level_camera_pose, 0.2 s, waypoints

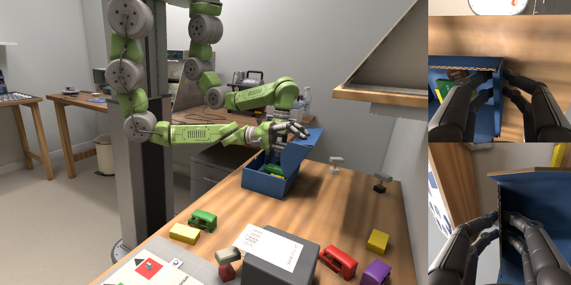R 277 238 709, 85 -14 -51, 12 99 -7, 0, tips 18 -6 146, 18 6 146, -18 6 146, -18 -6 146. L 242 374 882, -8 99 -11, 52 14 84, 3, tips 18 9 145, 18 -10 146, -18 -9 146, -18 10 146. Base. Camera 1199, 1 34 94, 100 -3 0
R569559427585486449512599493000t500500500i500500500m500500500r500500500 L561593470492599489552514584003t500500500i500500500m500500500r500500500 B500500500

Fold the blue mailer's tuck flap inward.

R566557429586505449496600502000t500521488i500471481m500471481r500530482 L560593471492599488553514584000t500477487i500537474m501534476r500464477
